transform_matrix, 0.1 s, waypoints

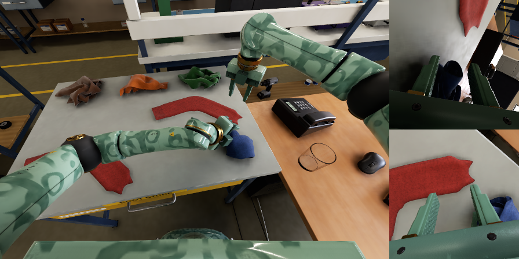R 596 -164 920, 0 0 -100, -52 -85 0, 46. L 482 -138 840, 47 -64 -61, 35 -50 79, 42. Base. Head 0 54. Camera 166 0 1297, 58 0 -81, 0 -100 0
right matrix: 0.852 -0.524 -0.001 0.596 -0.524 -0.852 -0.004 -0.164 0.001 0.004 -1.000 0.920; gripper: 0.046
left matrix: 0.812 0.348 0.469 0.482 0.583 -0.504 -0.637 -0.138 0.015 0.790 -0.612 0.840; gripper: 0.042
base: 0.000 0.000 0.000
head: 0.000 0.948

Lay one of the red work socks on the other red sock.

right matrix: 0.850 -0.526 -0.001 0.596 -0.526 -0.850 -0.003 -0.164 0.001 0.003 -1.000 0.921
left matrix: 0.811 0.356 0.464 0.486 0.585 -0.504 -0.636 -0.123 0.007 0.787 -0.617 0.849
base: 0.000 -0.001 0.000
head: -0.002 0.941
